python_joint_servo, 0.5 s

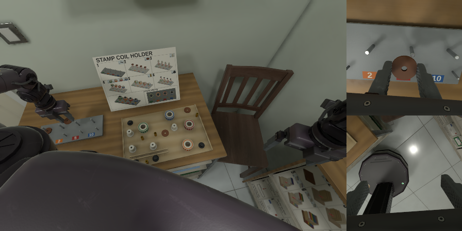R joints -35 129 36 131 -65 19 158, 371 -241 293, 0 0 -100, 0 -100 0, 110. L joints 71 98 -105 77 -57 10 -75, 258 655 98, 0 -1 -100, 55 -83 1, 37. Torso joints 850. Base. Head 22 58. Camera 117 28 726, 49 20 -85, 38 -93 0
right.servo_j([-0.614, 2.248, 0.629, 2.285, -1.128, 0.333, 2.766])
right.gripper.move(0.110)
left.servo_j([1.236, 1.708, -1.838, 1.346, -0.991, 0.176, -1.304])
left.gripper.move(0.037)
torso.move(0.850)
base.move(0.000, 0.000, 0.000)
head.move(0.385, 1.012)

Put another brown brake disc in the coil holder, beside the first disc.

right.servo_j([-0.613, 2.246, 0.627, 2.285, -1.129, 0.333, 2.763])
left.servo_j([1.139, 1.616, -1.911, 1.075, -0.872, 0.351, -1.371])
left.gripper.move(0.000)
